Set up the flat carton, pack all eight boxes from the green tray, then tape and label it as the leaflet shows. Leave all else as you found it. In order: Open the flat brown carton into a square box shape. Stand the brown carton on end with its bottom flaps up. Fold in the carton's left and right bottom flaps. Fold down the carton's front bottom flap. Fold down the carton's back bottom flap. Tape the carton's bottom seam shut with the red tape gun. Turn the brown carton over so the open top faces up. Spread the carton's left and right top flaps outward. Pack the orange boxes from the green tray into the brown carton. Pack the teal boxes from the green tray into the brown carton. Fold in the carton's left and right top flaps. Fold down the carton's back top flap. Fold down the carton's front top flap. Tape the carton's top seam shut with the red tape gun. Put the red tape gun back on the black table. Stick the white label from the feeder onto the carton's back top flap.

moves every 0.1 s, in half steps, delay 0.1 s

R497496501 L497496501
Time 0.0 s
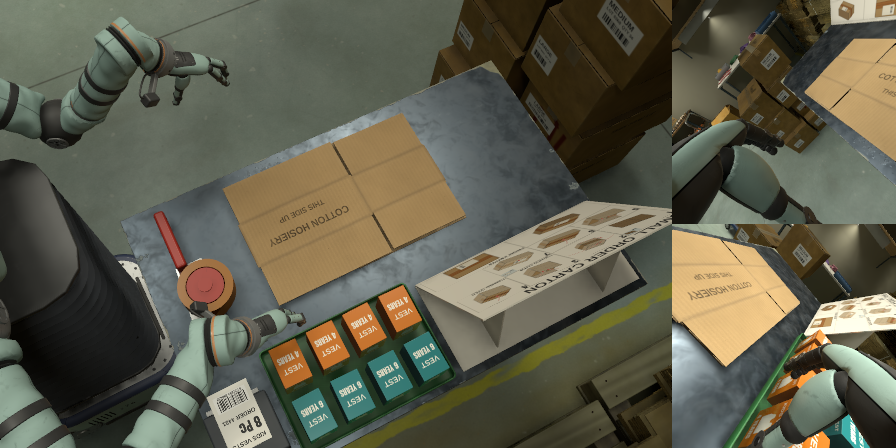C567 R476799322500600500588500547080t513490603i518589604m503590605e420737248 L441767428500600500412500453081t513510603i518411604m503411605e372778417

R497490501 L497490501e500494515
R497476501e498484499 L496476500e496478538
R497460501501500498500e496470500 L496460500501500498500e491458553
R496448500e496460500 L496448500e491442558
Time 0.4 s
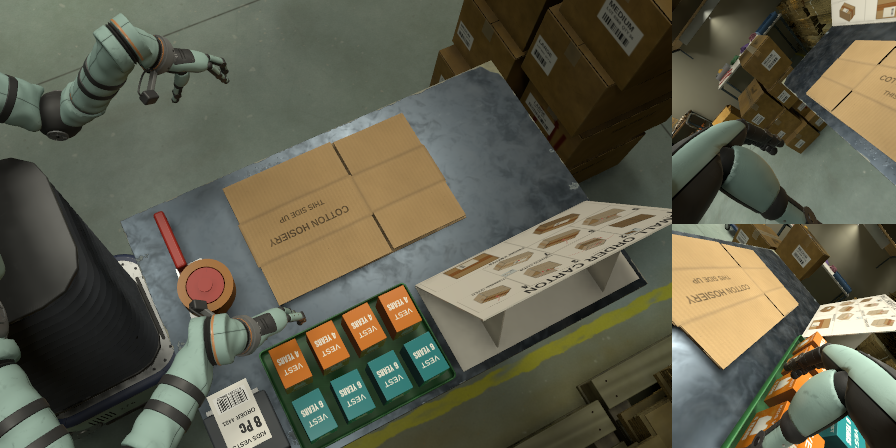C567 R476796322500600501588500547080t513490603i518589604m503590605e420735248 L441763428500600501412500453081t513510603i518411604m503411605e372776420

R496442500e497456501 L495444502e496434557
R497452501e499464502 L497452501e493438554
R498462499e498470504 L499460502e490440550
R498462499e498468504 L499464502e488436554
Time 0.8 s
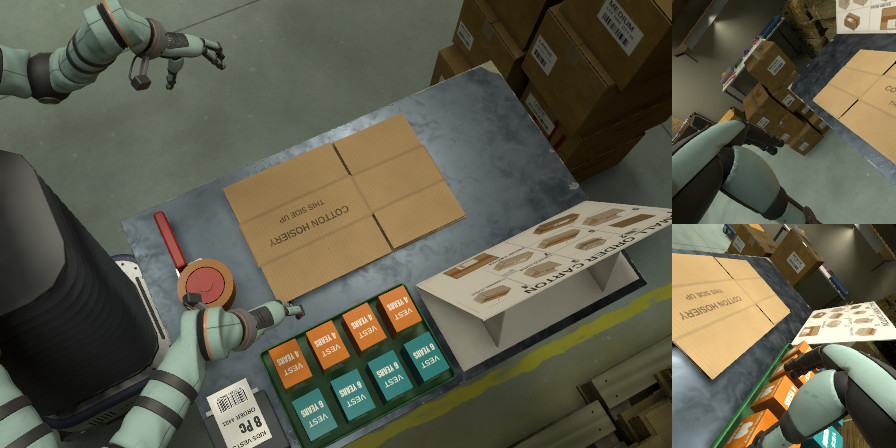C567 R476784322500600501588499547080t513490603i518589604m503590605e419724247 L441751428500600501412501453081t513510603i518411604m503411605e370759434

R497460501e498468504 L497462501e487428562
R497468503e499474506 L495468502e486434551
R497484501e500486504 L495484502497500501500e488460525
L497496501e495488506
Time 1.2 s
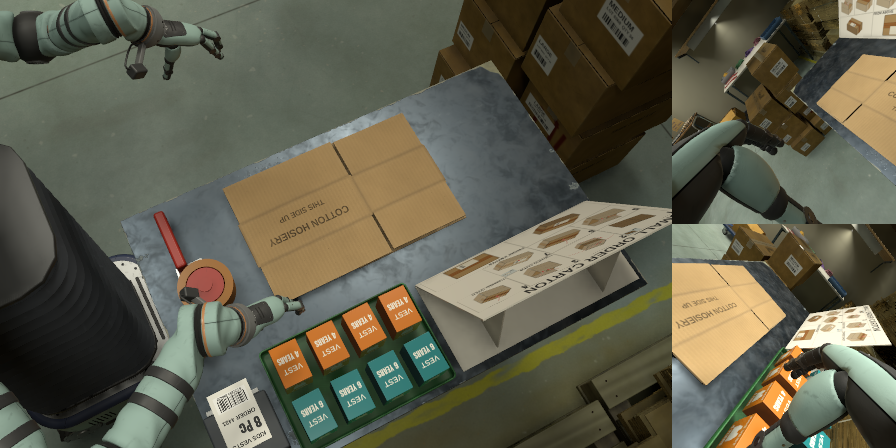C567 R476778322500600501588499547080t513490603i518589604m503590605e419718248 L441745428500600501412500453081t513510603i518411604m503411605e367746444

hold
hold
hold
hold
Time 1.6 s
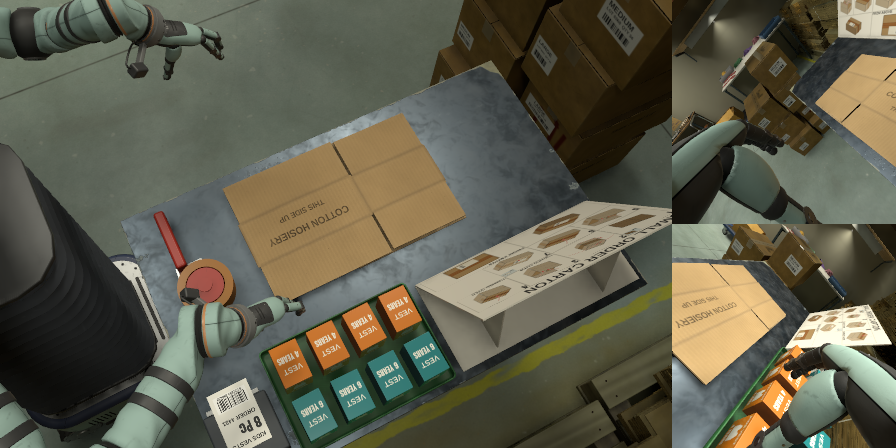C567 R476778322500600501588500547080t513490603i518589604m503590605e419718248 L441746428500600500412500453081t513510603i518411604m503411605e367747444

B500502497
B500505491
B500510483
B499516475
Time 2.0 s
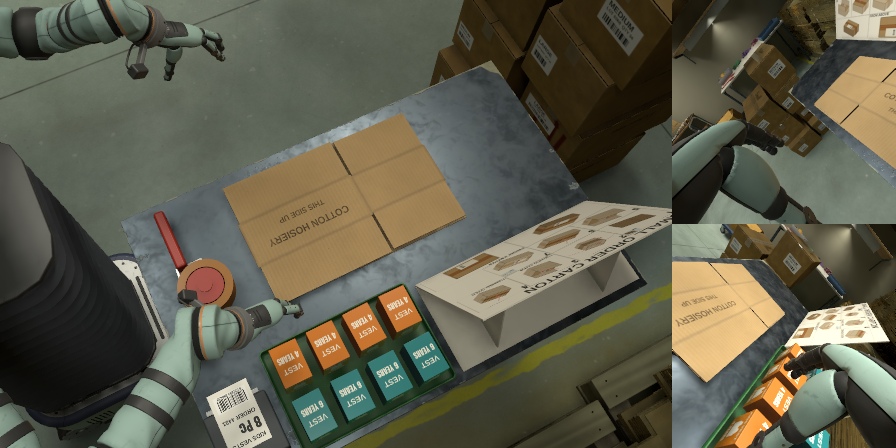C567 R475778320500600501589499545080t513490603i518589604m503590605e417718248 L442746427500600500411500455081t513510603i518411604m503411605e368747445

B499521467
B500525459
B500529452
R499496502499500502500 B500533446
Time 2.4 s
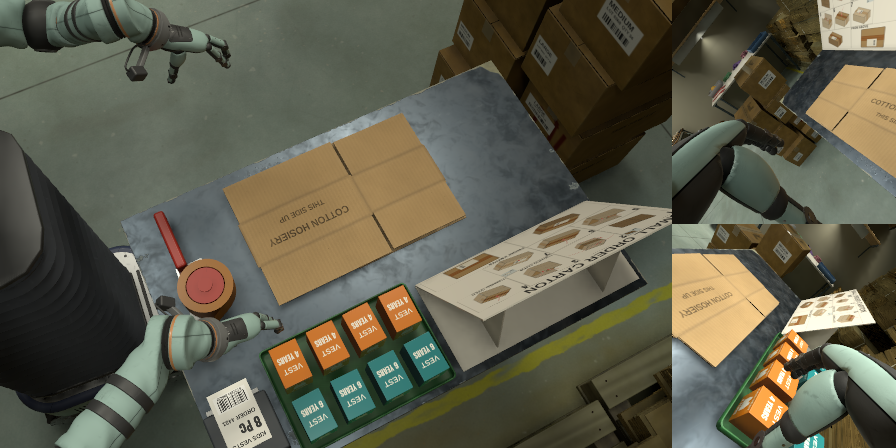C567 R465778314500600501594499535080t513490603i518589604m503590605e402718248 L444746424500600500406500465081t513510603i518411604m503411605e372747449

B500537440
B501541434
R496496505 B501543430
B501545426
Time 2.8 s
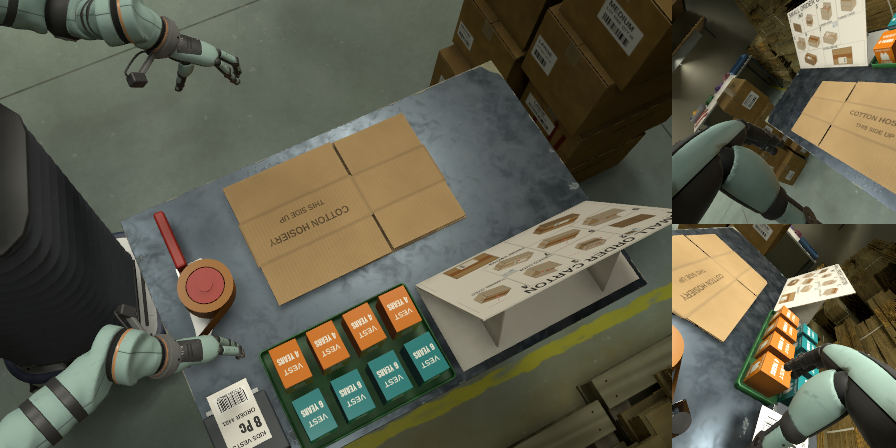C567 R445778305500600501599500514080t513490603i518589604m503590605e367718256 L449746417500600500401500486081t513510603i518411604m503411605e385747457

B501547423
B501549420
B501550419
B501550419
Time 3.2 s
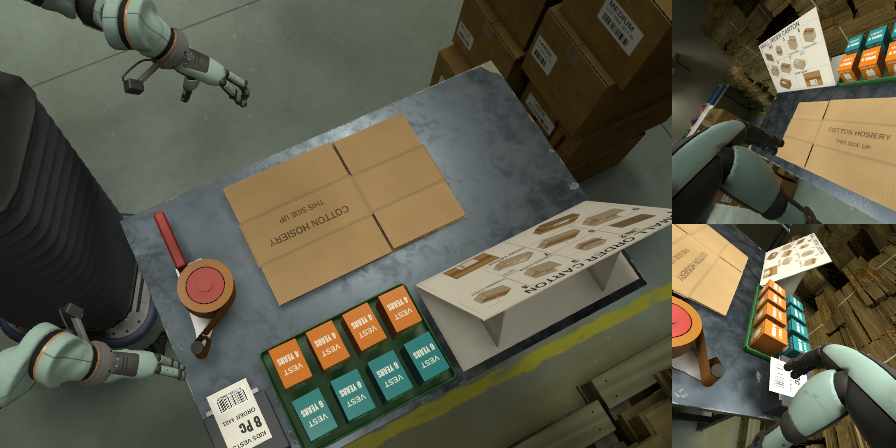C567 R421778300500600501599500490080t513490603i518589604m503590605e333718271 L452746408500600500401500510081t513510603i518411604m503411605e400747462

B501549419
B502549420
B502548422
B501546425
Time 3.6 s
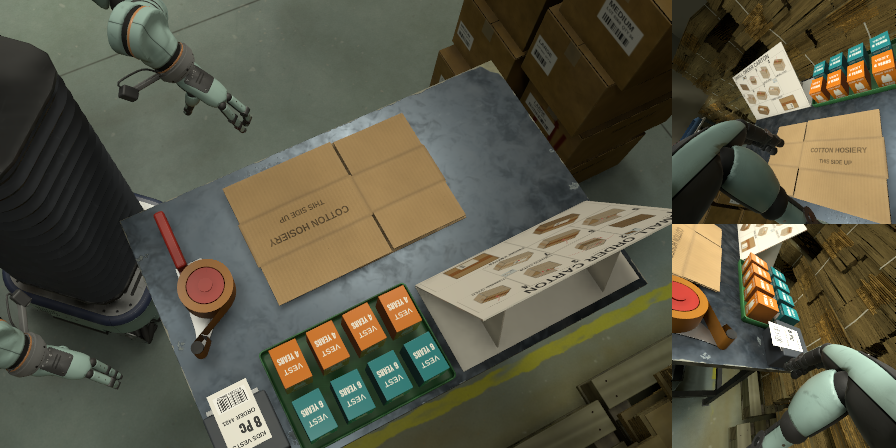C567 R400778301500600501595500468080t513490603i518589604m503590605e310718289 L453746399500600500405500532081t513510603i518411604m503411605e412746464

B501544429
B501541433
B500538438
B500534444
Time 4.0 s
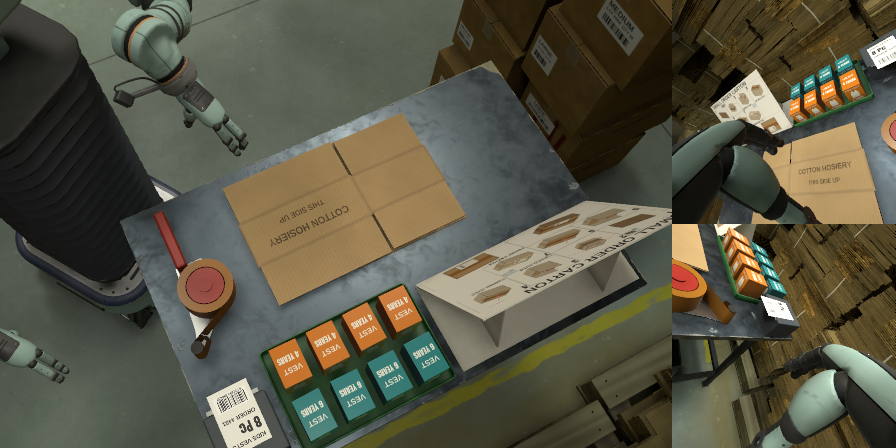C567 R377778307500600501585500447080t513490603i518589604m503590605e284718320 L452746390500600500415500553081t513510603i518411604m503411605e429746462

B500531450
B500527456
B500522463
B500517471
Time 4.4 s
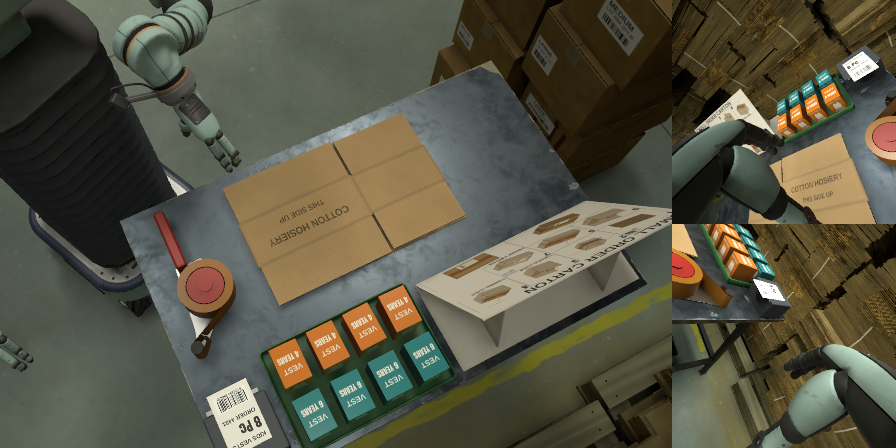C567 R365778313500600501576500436080t513490603i518589604m503590605e274718339 L450746385500600500424500564081t513510603i518411604m503411605e437747459

B499513480
B499508488
hold
B502505498
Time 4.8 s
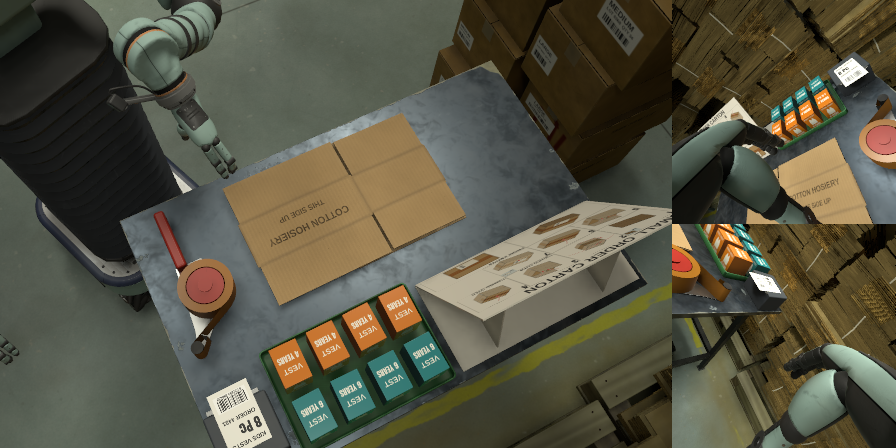C567 R361778316500600501574500432080t513490603i518589604m503590605e272718345 L450746384500600500426500568081t513510603i518411604m503411605e440747458

B504513497
B506522494
B508530491
B510538489
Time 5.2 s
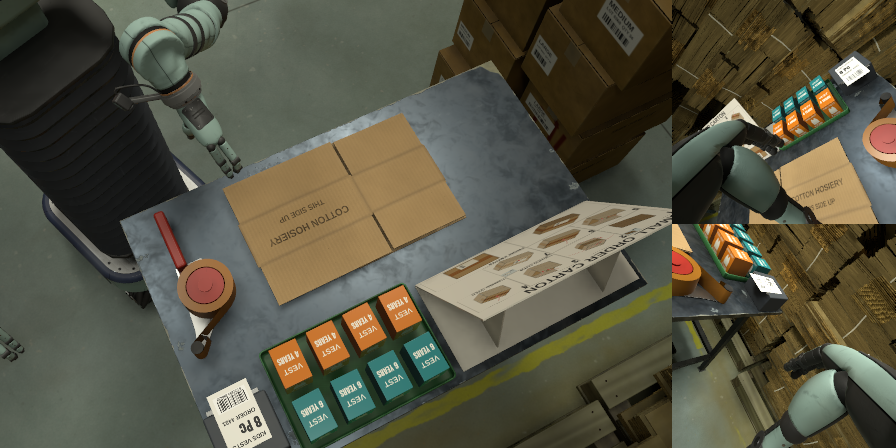C567 R364779318501600501573500431080t513490603i518589604m503590605e276718348 L453746385500600501427500569081t513510603i518411604m503411605e445747460

B512545488
B514551486
B515556484
B516560482
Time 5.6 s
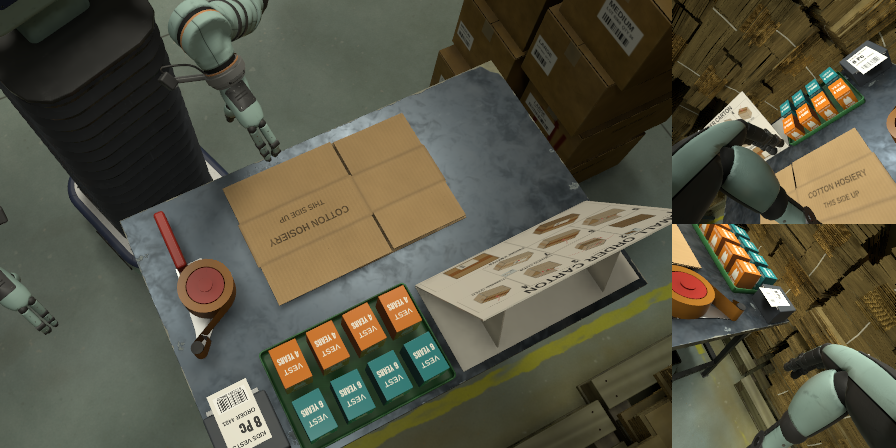C567 R377778330500600501570500428080t513490603i518589604m503590605e289718362 L470746393500600500430500571081t513510603i518411604m503411605e462747467

B517563481
B518565481
B518566481
B518565482
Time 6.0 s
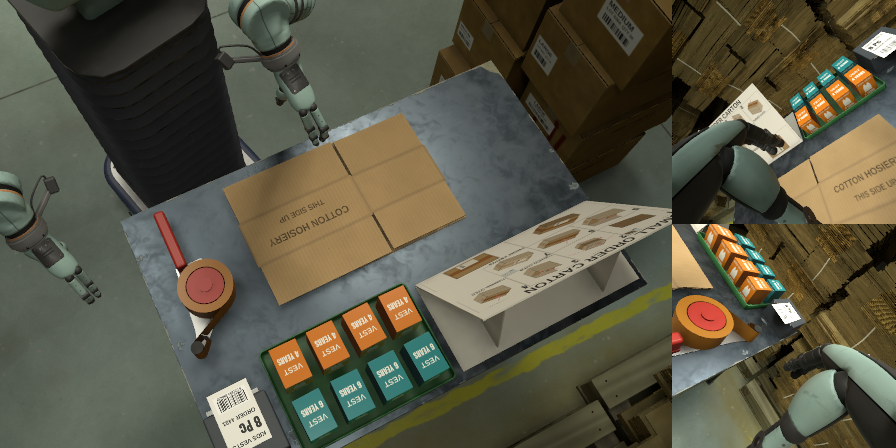C567 R397778345500600501565500424080t513490603i518589604m503590605e313718385 L494746402500600500435500576081t513510603i518411604m503411605e493747478

B518564482
B517561482
B516557483
B514552485
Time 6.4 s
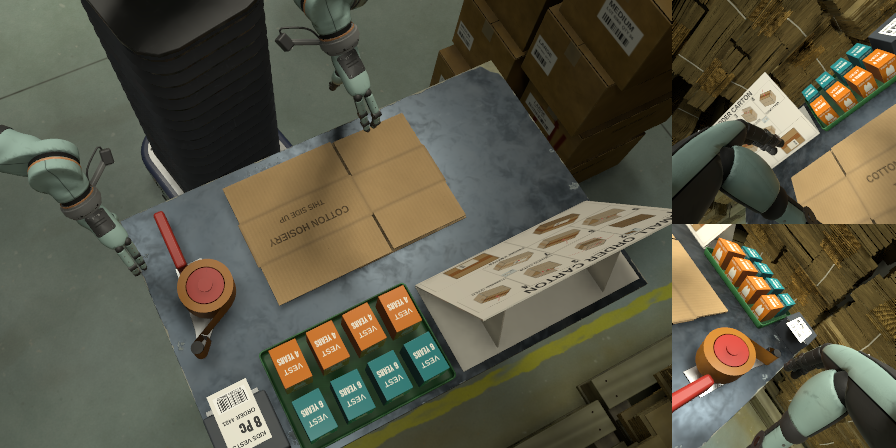C567 R416778357500600501561500421080t513490603i518589604m503590605e333718402 L515746409500600500439500579081t513510603i518411604m503411605e518747484

B512546487
B510539489
B509532491
B507525493
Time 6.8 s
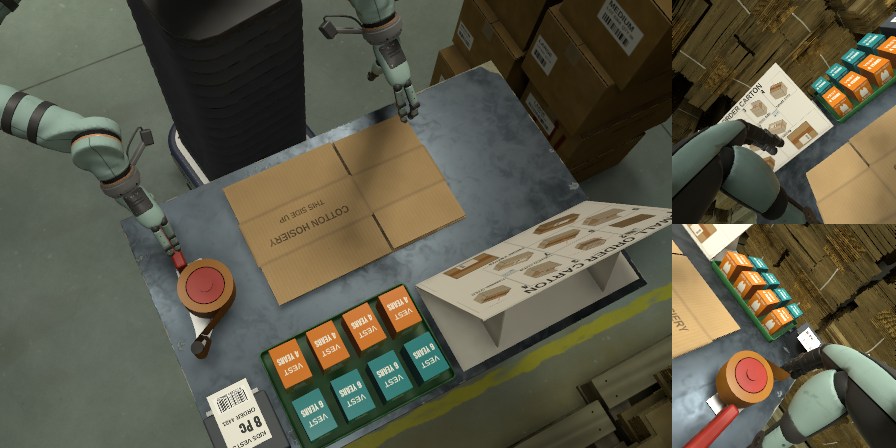C567 R427778364500600500558500419080t513490603i518589604m503590605e344717410 L528746413500600500442500581081t513510603i518411604m503411605e531747487

B504516495
B502507498
hold
hold
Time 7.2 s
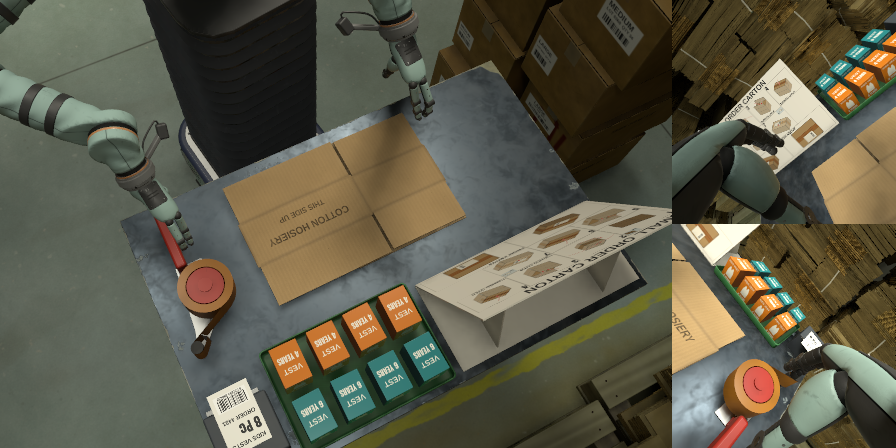C567 R431778367500600500557500418080t513490603i518589604m503590605e350717414 L533746414500600500443500582081t513510603i518411604m503411605e539747488

hold
hold
hold
hold
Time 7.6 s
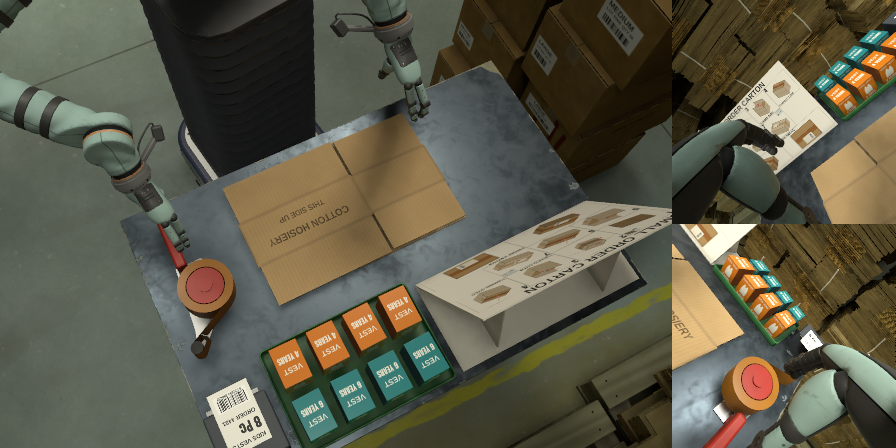C567 R430778366500600501557500418080t513490603i518589604m503590605e350718414 L532746413500600500443500582081t513510603i518411604m503411605e539747488

Lt509494502i500496498m500498500
Lt536473499i501487494m500491498
Lt550447486i503476485m500478494
Lt539428469i504474481m500471487
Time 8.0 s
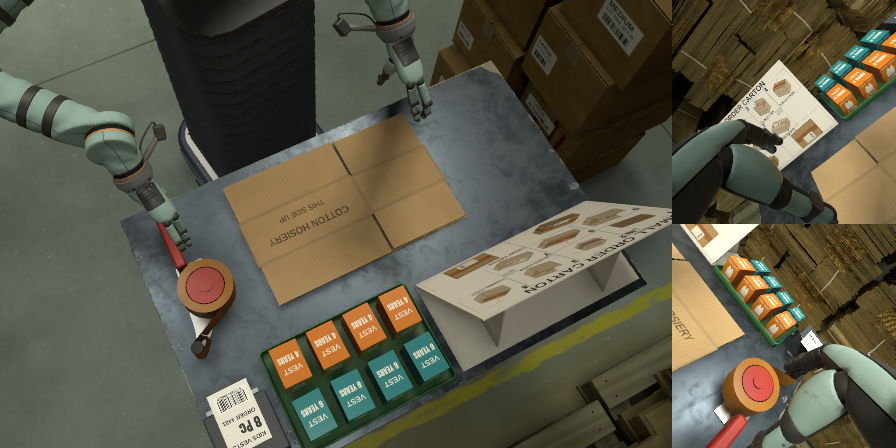C567 R430778366501600501557500418080t513490603i518589604m503590605e350718414 L532746413500600500443500582076t546488603i519400599m503401604e539747488

Lt502425460i504480483m500476487
Lt486450471m500484489
Lm500490491
Lt489492497
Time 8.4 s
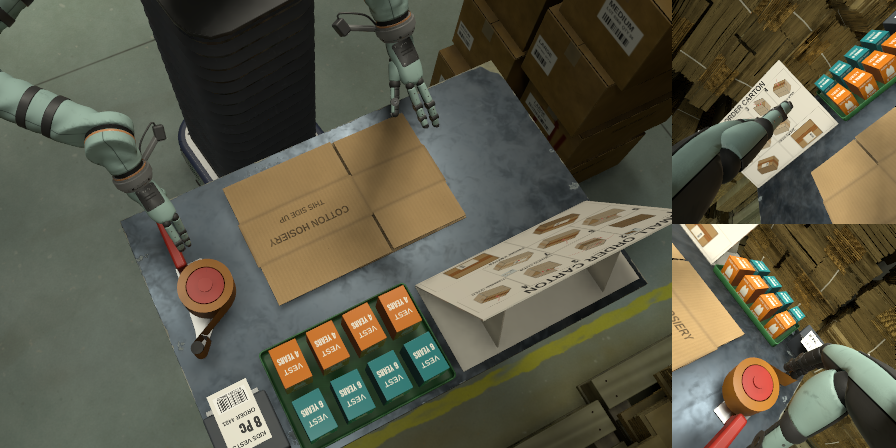C567 R430778366500600501557500418080t513490603i518589604m503590605e350718414 L532746413500600500443500582026t553417565i522382584m503374589e539747488

Lt493496499i500498497
R502496501498500499500
R509492495495500496500 Lt498499499
R519486487492500490500 Lt499499499
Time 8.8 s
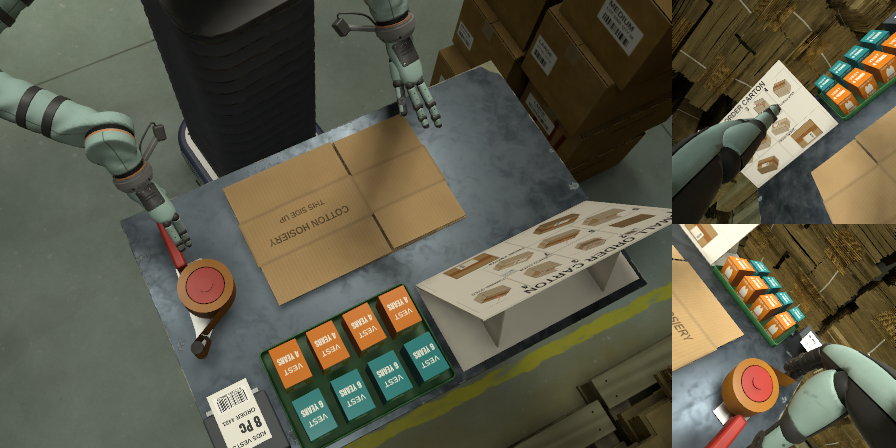C567 R431778365502600499557498418080t513490603i518589604m503590605e350718414 L532746413500600500443500582024t547413563i522382584m503372586e539747488

R531480477485500484500e509512495
R542472471480498477500e511514494
R553464467476496471500e513522495
R562456467471492467500e518528495
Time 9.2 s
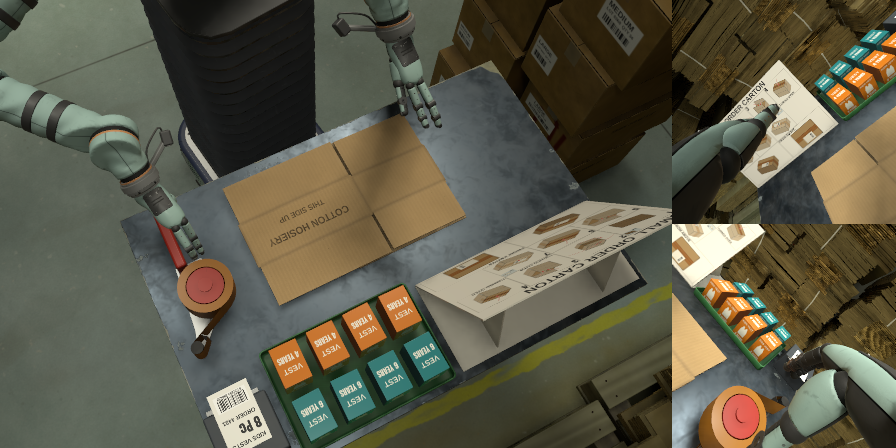C567 R441772358518597486556478420080t513490603i518589604m503590605e353722413 L532746413500600500443500582023t547413563i522382584m503372586e539747488

R569448470468488463500e520532496 Lt501500500
R574440477467484461500e525534494
R580438488466480460500e529540494
R581440500467474463500e536544494 Lt498499500
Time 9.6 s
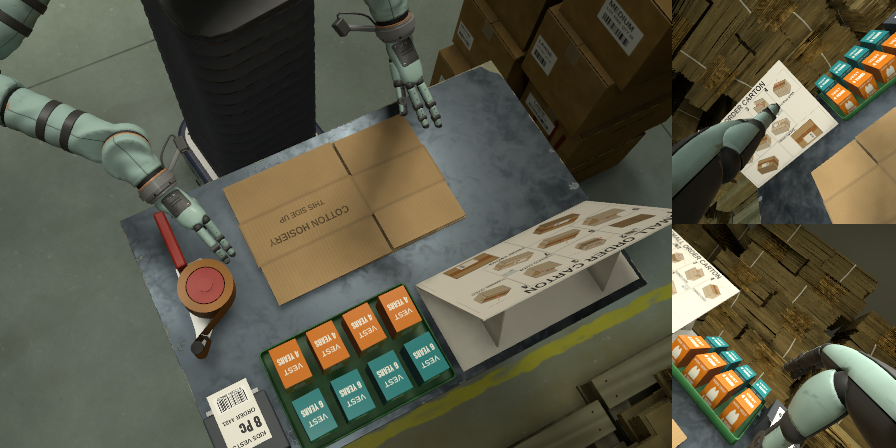C567 R455762352543585470554449434080t513490603i518589604m503590605e356726412 L532746413500600500443500582024t548413562i522382584m503372586e539747488

R583444516468466465500e539546496 Lt497499500
R583452534469462471500e544546496
R583466549473456477500e548546496 Lt499500500
R580482561474452486500e552544497 Lt501501500
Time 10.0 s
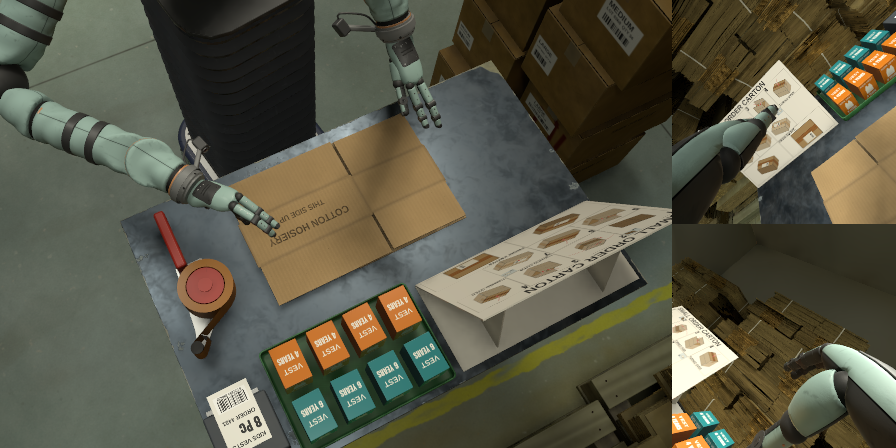C567 R477750358572562470553422467080t513490603i518589604m503590605e367738410 L532746413500600500443500582023t545412563i522382584m503372586e539747488

R576500570478450496500e555542499
R571522576481450507500e558538498
R562542577485452519500e560536499 Lt501500500
R553556573487456527500e561532502
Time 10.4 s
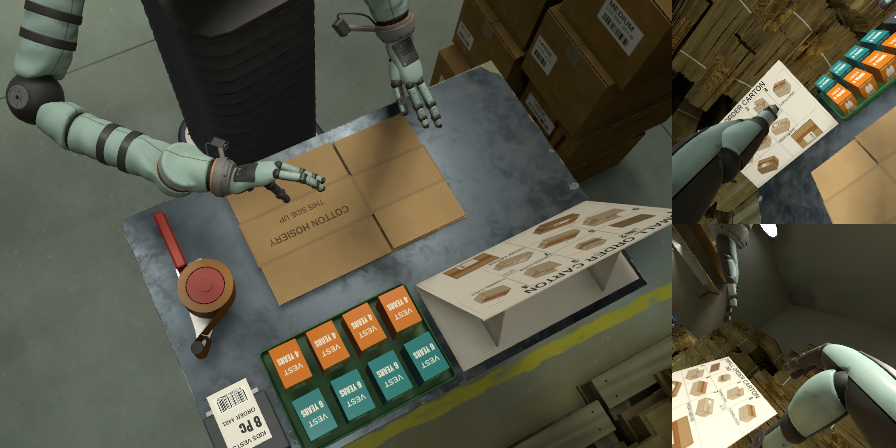C567 R493755375578562489562422500080t513490603i518589604m503590605e379746410 L532746413500600500443500582024t546413562i522382584m503372586e539747488

R543568564490462535500e563526502
R533576553493468543500e560522503
R524578544495476548500e560518503
R514574533495484548500e556516504
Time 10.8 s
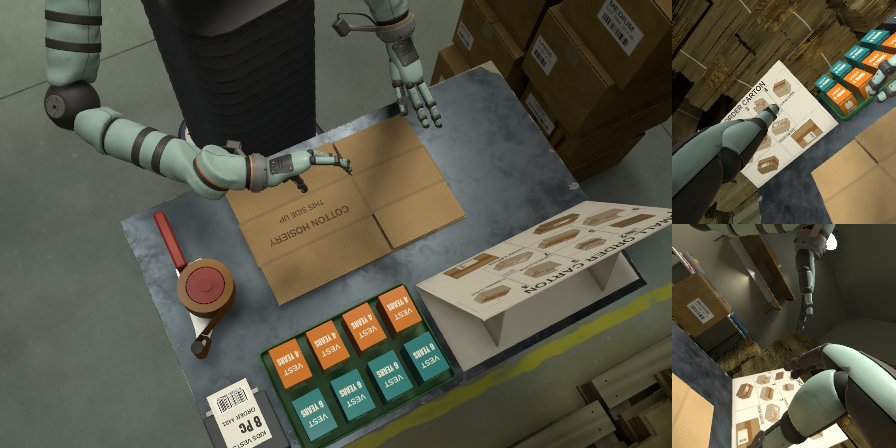C567 R500772387557582503580444521080t513490603i518589604m503590605e392752412 L532746413500600500443500582023t547413563i522382584m503372586e539747488

R507568523495490548500e553512505
R503562517498496547500e550510505
R499550513497502545500e546506506
R496542509497504540500e540506505
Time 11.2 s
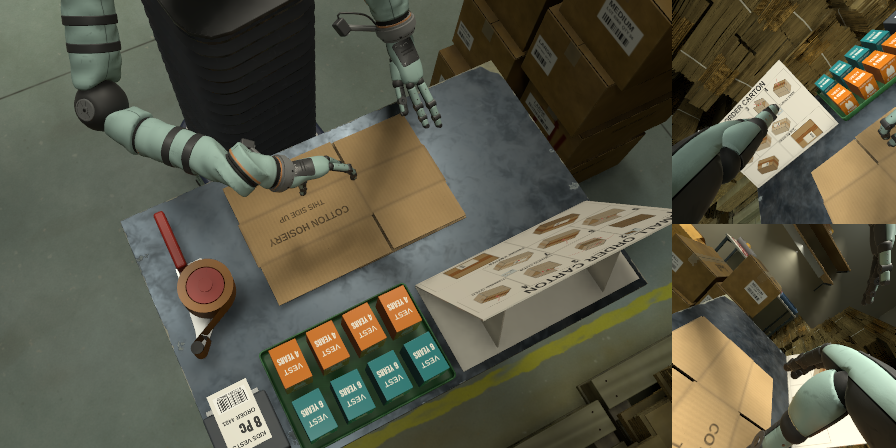C567 R500787390525597503594475525080t513490603i518589604m503590605e403754413 L532746413500600500443500582023t547413563i522382584m503372586e539747488

R496532505496506533500e535504505
R495524502496506527500e529502504
R495516502497506521500e522500504
R497510503498506514500e516500503
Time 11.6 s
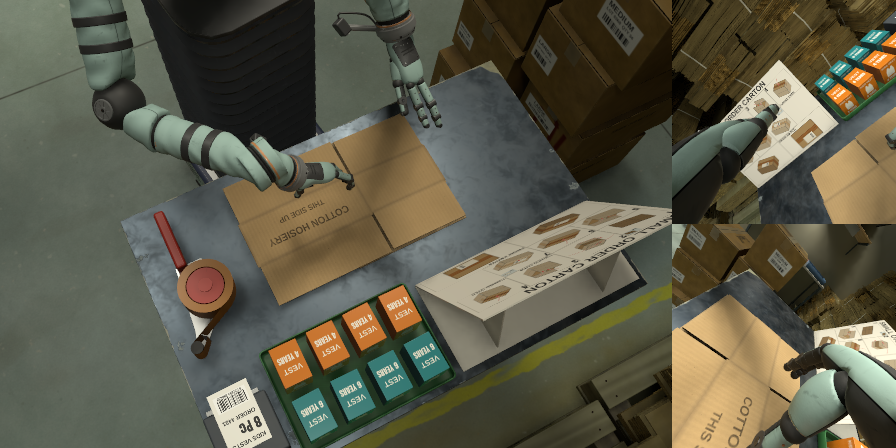C567 R498794391504600501598496521080t513490603i518589604m503590605e409755415 L532746413500600500443500582023t547413563i522382584m503372586e539747488

R498502504498502508500e511500501
R499498502
hold
R499496502
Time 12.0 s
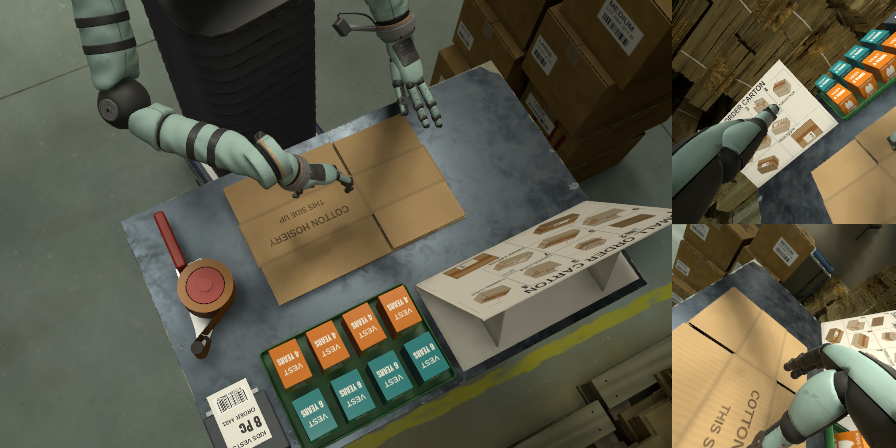C567 R498795391500600500598500520080t513490603i518589604m503590605e410755415 L532746414500600500443500582023t547413563i522382584m503372586e539747488

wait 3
R498496504
R498494504
hold
hold
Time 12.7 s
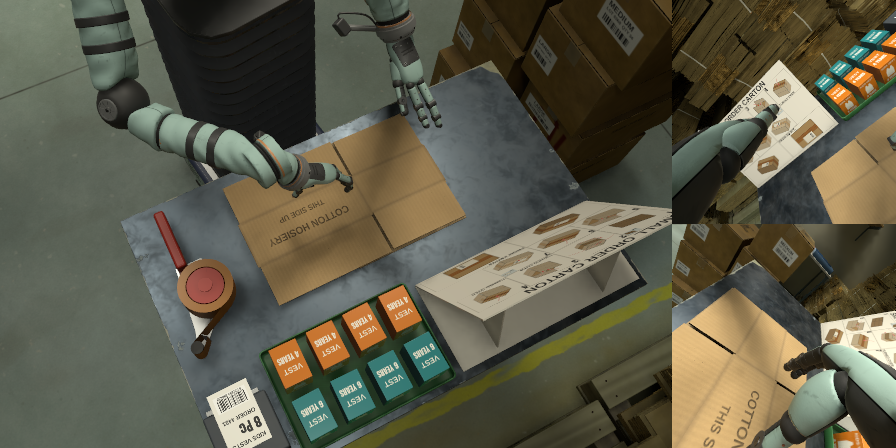C567 R497794391500600500598500521080t513490603i518589604m503590605e409755415 L532746414500600500443500582023t547413563i522382584m503372586e539747488

hold
R503500503 L489516515500506500500
R506502507 L478536529502512501500
R509506509 L470552541502518501500
R510508507500502500500 L464564550502522501500
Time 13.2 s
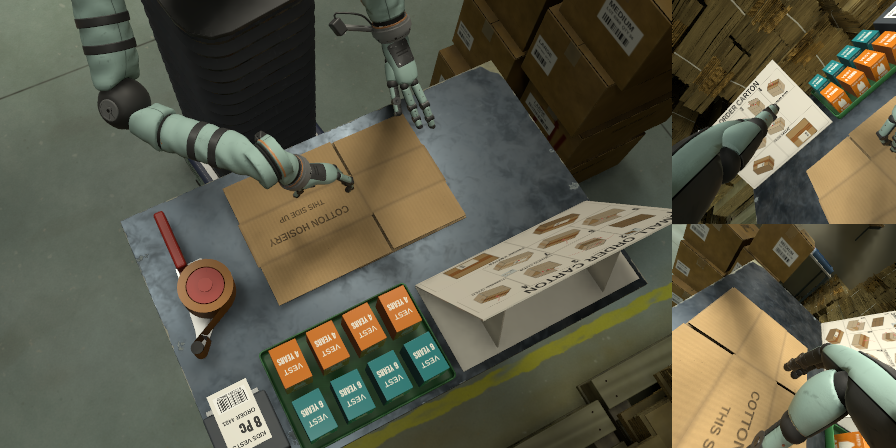C567 R498795391500600500598500521080t513490603i518589604m503590605e410756415 L529750416500600501446499584023t547413563i522382584m503372586e539750492

R510508507 L460570554504524502500
R509508509 L460572554504524502500
R512510508 L460574554504524502500
R510510507 L458574553504524502500
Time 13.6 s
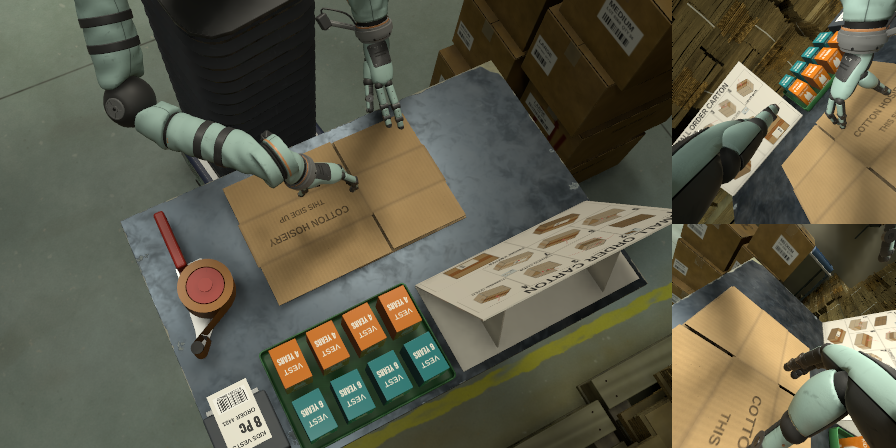C567 R500798393500600500598500520080t513490603i518589604m503590605e412756416 L521766427500600503462498593023t547413563i522382584m503372586e539759506

R510510507 L458574553504524502500
R510510507 L458574553504524502500
R510510507 L460574554504524502500
R509510509 L460574554504524502500
